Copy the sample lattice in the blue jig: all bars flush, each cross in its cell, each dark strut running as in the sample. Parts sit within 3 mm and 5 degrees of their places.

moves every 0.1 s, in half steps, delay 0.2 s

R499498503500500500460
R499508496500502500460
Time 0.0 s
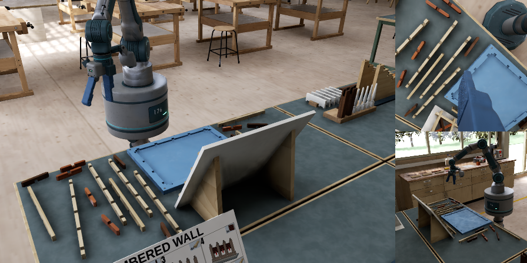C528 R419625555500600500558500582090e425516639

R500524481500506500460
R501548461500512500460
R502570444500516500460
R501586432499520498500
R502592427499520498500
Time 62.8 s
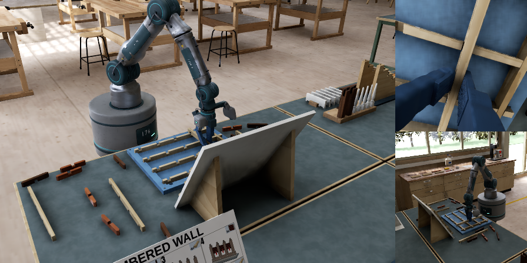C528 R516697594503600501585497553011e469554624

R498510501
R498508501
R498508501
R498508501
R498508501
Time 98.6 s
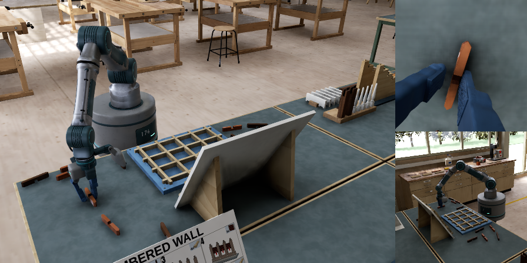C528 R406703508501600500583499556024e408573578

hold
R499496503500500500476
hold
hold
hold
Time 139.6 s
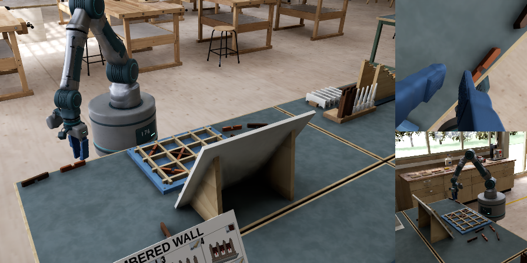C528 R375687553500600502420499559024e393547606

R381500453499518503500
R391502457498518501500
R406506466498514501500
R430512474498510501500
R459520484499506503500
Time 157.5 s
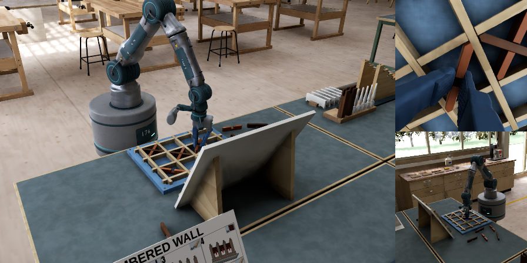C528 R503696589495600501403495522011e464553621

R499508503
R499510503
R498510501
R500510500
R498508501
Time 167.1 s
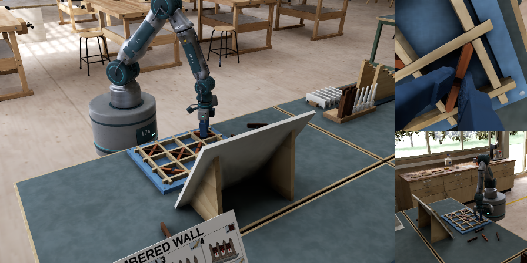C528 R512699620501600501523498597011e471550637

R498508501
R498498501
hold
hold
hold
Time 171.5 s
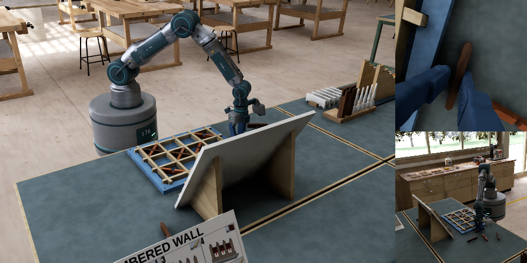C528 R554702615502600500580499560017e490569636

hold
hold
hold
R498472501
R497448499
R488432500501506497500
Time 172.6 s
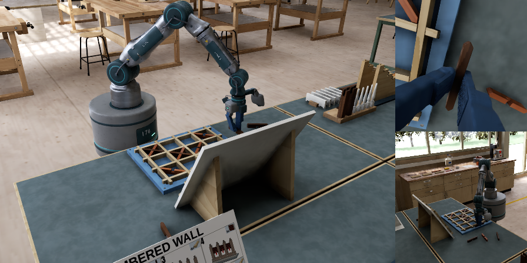C528 R546688615503600500589498546011e478555639

R393496508501562502500
R397500507499560503500
R411502506499552503500
R429506505499540503500
R461516502500522500500
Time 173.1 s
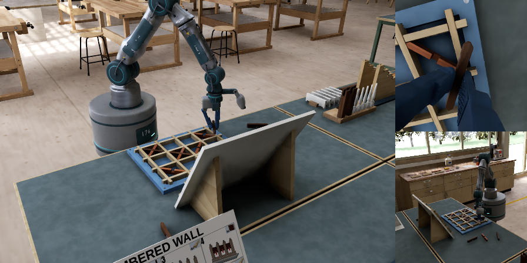C528 R519687617502600499600497492011e464545640

R487526502500508500500
R498520501
hold
hold
hold
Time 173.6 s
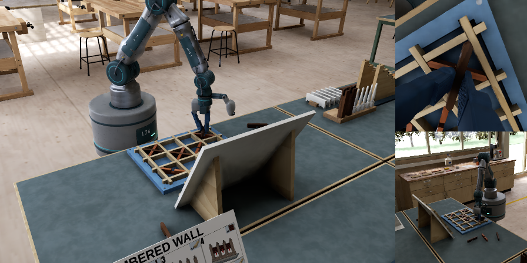C528 R513691617502600499597498478011e465546639

R498498501
R497502499
R497506499501500497500
R497508499
R498510501499500498500
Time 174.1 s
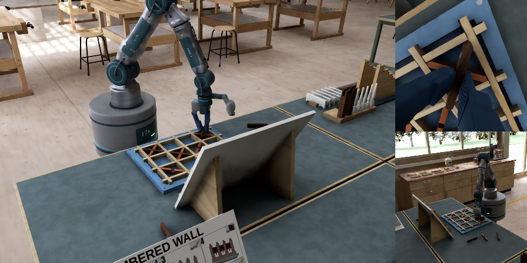C528 R513692617502600499597498478011e465546638

R498510501
R498510501
R498508501
R498510501
R497508499
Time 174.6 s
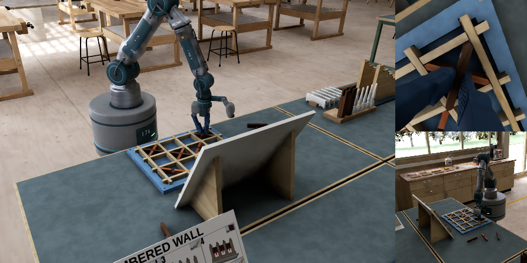C528 R513695617503600499597497478011e467548637

R497508499
hold
R498498501
hold
hold
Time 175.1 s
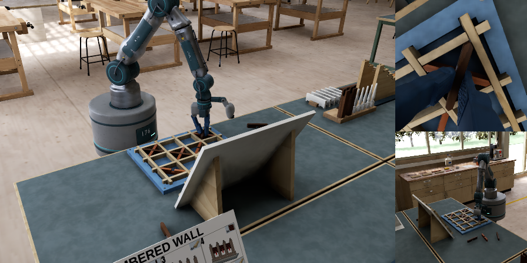C528 R513695617503600499597496478011e468548637

hold
hold
R497498499
R497498499500500500514
R497498499500500500505
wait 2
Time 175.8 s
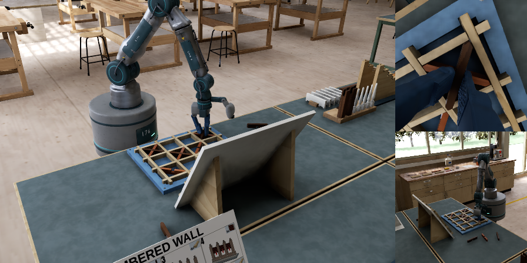C528 R513695617503600499597497478025e468548637

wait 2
R498496501
R500492500
R500488500
R500486500
R498484501
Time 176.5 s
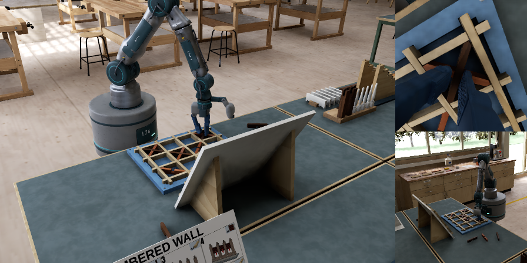C528 R513694617503600499597497478016e467547638

R498486501
R496486501
R494488502501500502500
R492490503
R489496502499500503500
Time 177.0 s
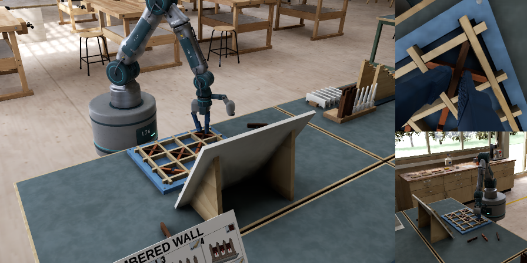C528 R512691617503600499597497478016e465545639

R486500504501500504500
R488502503
R492506503
R496508501
R498510501
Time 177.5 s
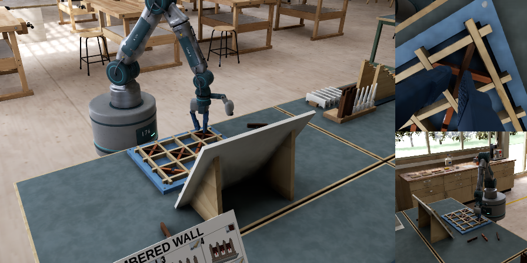C528 R510691618500600499597499478016e465545639

R498510501
R498510501
R498510501
R497510499
hold
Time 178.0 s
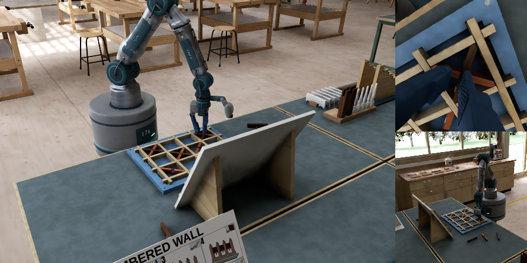C528 R510695618500600499597500478016e467547638

hold
R500482500
R507462500500504500508
R537456502500516500500
R570468502500528500500
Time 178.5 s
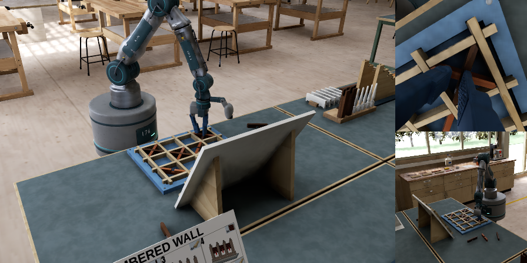C528 R511693618500600500597500477016e465546639

R601482501500538500500
R618492502500546500500
R625494502499550498500
R626496504499550498500
R624496503499550498500
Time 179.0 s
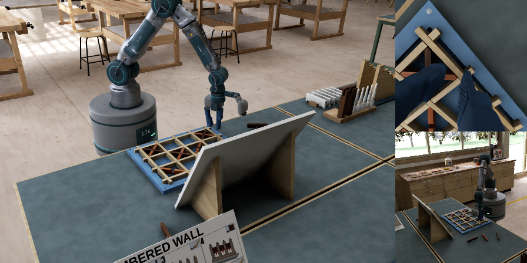C528 R537688619500600499583500444024e476553640

R624498503498548497500
R624498500498548497500
R620500501498548497500
R604504502499542496500
R583510503499534496500
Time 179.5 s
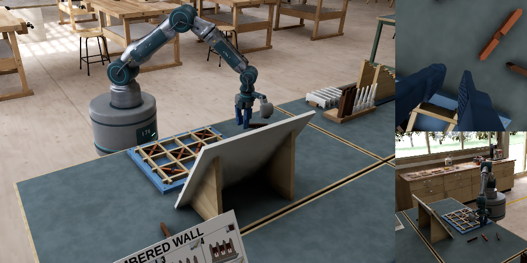C528 R567687619499600498554499416024e493571641

R554514498501522497500
R528520499499510498500
R509512499
hold
hold
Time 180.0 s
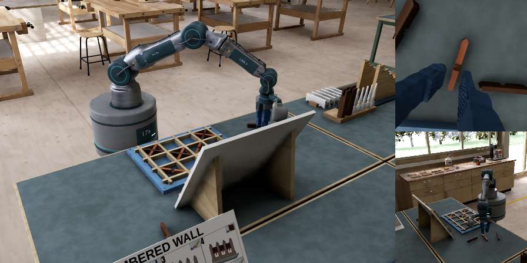C528 R583692620500600498535498406024e500583641

hold
R497518499502502499500
R496538501
R496550501
R498544501
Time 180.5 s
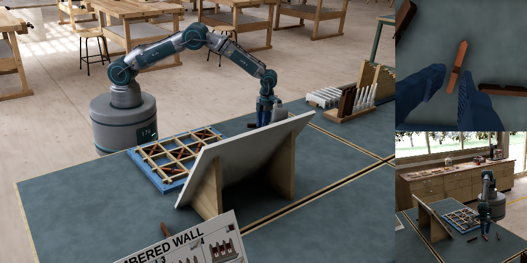C528 R583694620500600499534499406024e501585640

R497528502499500498500
R495512503
hold
hold
hold
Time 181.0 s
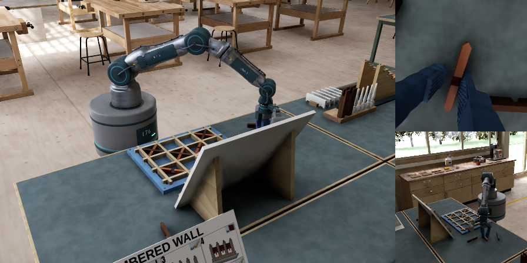C528 R583703621501600498534498406024e503588640

R498498501500500500476
hold
hold
hold
hold
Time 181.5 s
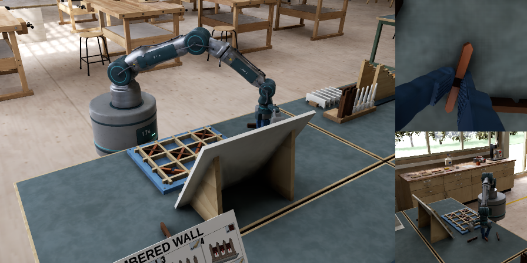C528 R583703621501600498534498406011e503588641

hold
R496476501
R494452499
R492434495500498500500
R485434488500492500500
R463446469500478500500
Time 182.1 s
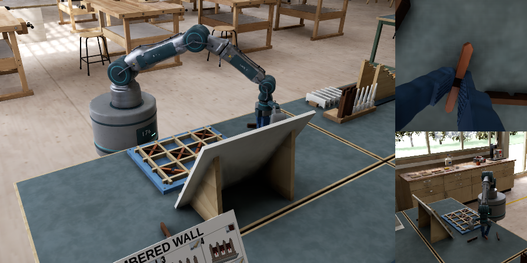C528 R582695620501600498534498406011e501583641

R441462450500466500500
R424480435501456502500
R418490429501450502500
R414496427500450500500
R414496427500450500500
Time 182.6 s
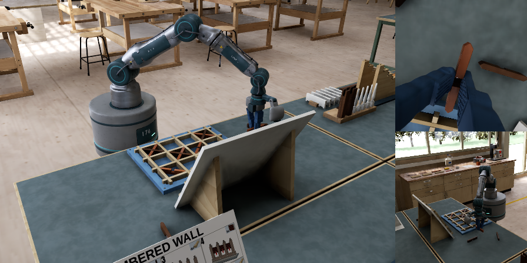C528 R568688607501600499562498422011e491571635

R414498427500448500500
R416498426500448500500
R418498429498452501500
R425498436498456501500
R438504449498462501500
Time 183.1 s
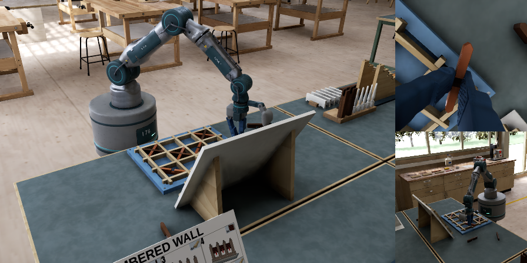C528 R546687588502600499591498458011e479563625

R452510462498472501500
R472518480498486501500
R491524494
R500516500500498500500
hold
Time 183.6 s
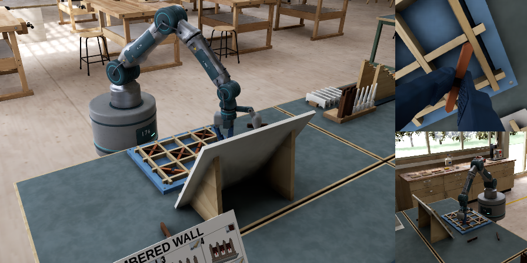C528 R536692579502600499597498477011e476563619

hold
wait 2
R498498501
R499498503
hold
hold
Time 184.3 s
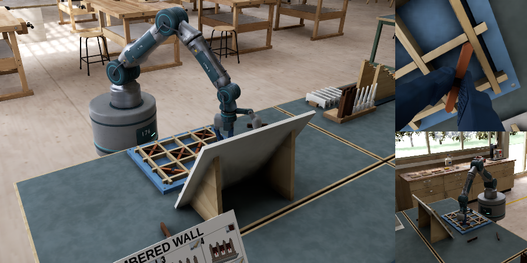C528 R537692579502600499598498478011e476563619

hold
R498500501
R498504501499502498500
R498506501499502496500
R498508501
R498510501
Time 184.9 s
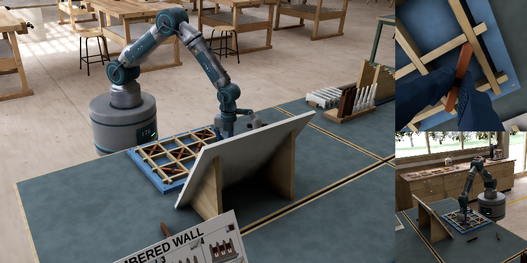C528 R537693580504600499597496477011e476563619

R498510501
R498510501
R498508501
R498510501
R498508501
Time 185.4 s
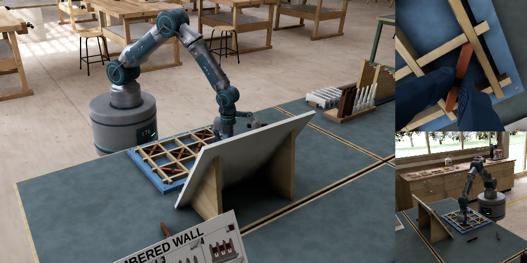C528 R537697580504600499597496477011e477565618

R498508501
R498508501
R498510501
R498510501
R498510501
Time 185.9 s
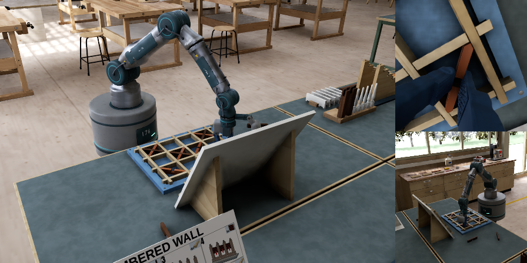C528 R537700580504600499597496477011e479567617

R498508501
hold
R498498501
hold
hold
hold
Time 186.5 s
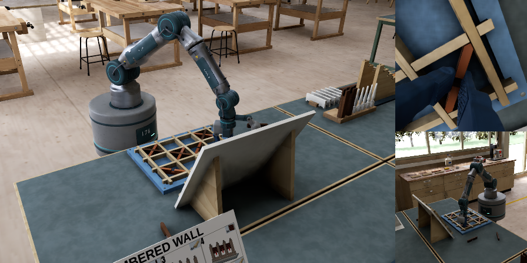C528 R537700580504600499597496477011e479567617

hold
hold
R497498502500500500515
R497498502500500500505
R498498501
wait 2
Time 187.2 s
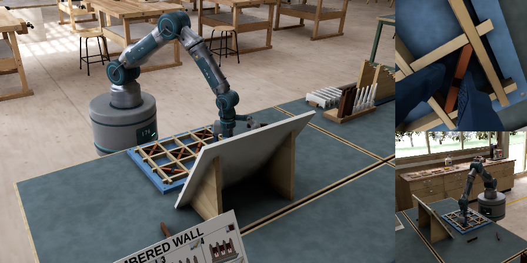C528 R537700580504600499597496477025e479567617

hold
hold
R503494501
R503484501
R500466500
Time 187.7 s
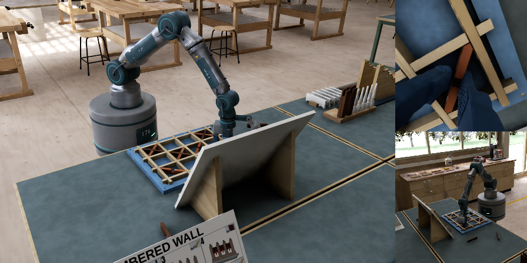C528 R537700580504600499597496477016e479567617

R504452502500498500500
R510448505498494501500
R531454511498486501508
R561468520501474502500
R587482527501462502500
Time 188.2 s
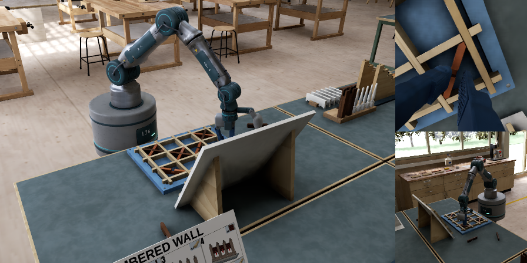C528 R542689581504600499599496484016e477563621

R602492532498456501500
R606496534500454500500
R607496536500454500500
R606498534500456500500
R603500533500456500500
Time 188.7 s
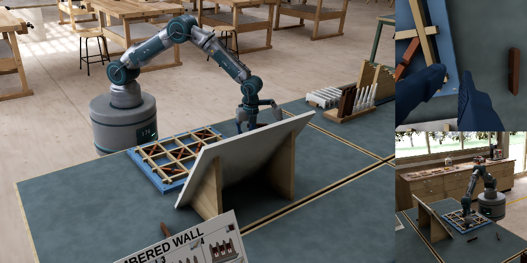C528 R566687588502600500598498520024e490575625

R591504529502460499500
R576508525501466497500
R554512517501476497500
R531516511501486497500
R512516504501494497500
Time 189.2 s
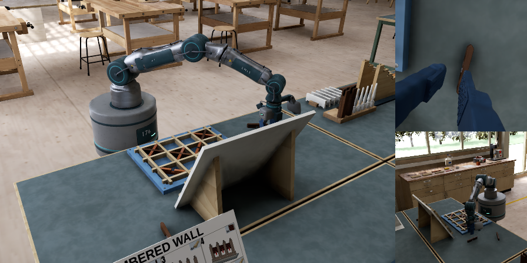C528 R589690596501600501586499552024e502596628

hold
hold
R497496499500500500500
hold
hold
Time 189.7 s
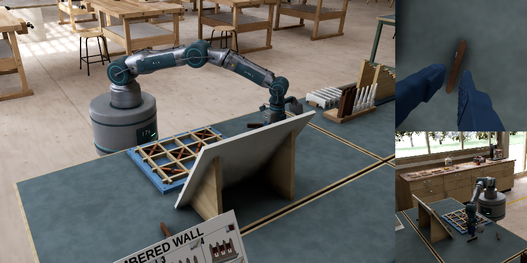C528 R590692596502600501585498553024e503599628

hold
hold
hold
R494496499
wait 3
R496516501
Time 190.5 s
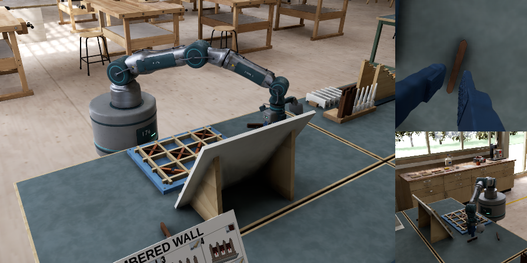C528 R590692596502600501585498553024e503599628

R494536499
R494546499
R496540501
R494524499
R492512498
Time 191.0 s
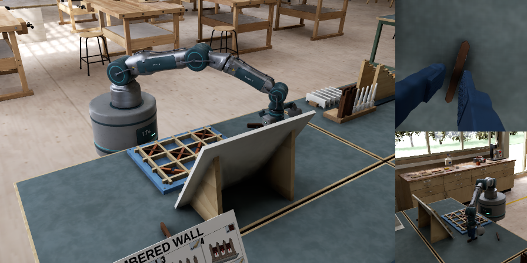C528 R590700596502600501585498553024e504604627

hold
hold
hold
R497496499500500500476
hold
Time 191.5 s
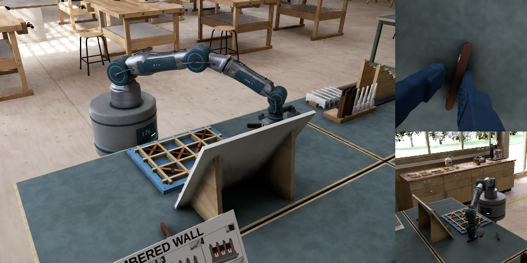C528 R589702596502600501585498553024e504604627

hold
hold
hold
hold
hold
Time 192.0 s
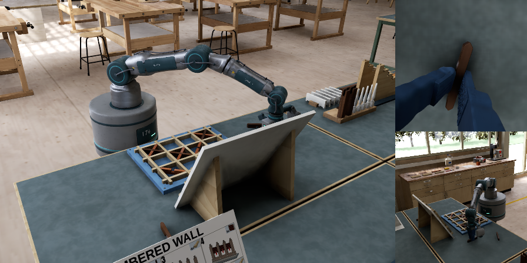C528 R589702596501600501585498553011e504604627

hold
R496474501
R496452501
R489434498499496498500
R476436496500492500500
R446446487500480500500
R415464479501466502500
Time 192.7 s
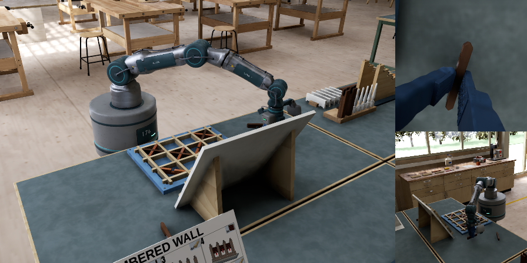C528 R587690595502600500582498557011e502595628

R393480472501458502500
R386490472501454502500
R383496471501452502500
R382496472501452502500
R387496473499454503500
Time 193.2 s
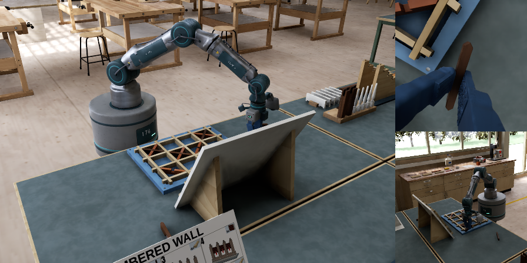C528 R562686588502600501557498582011e487572624

R395498475498456501500
R412504479499464503500
R432510484501474502500
R461518492501486502500
R486524497
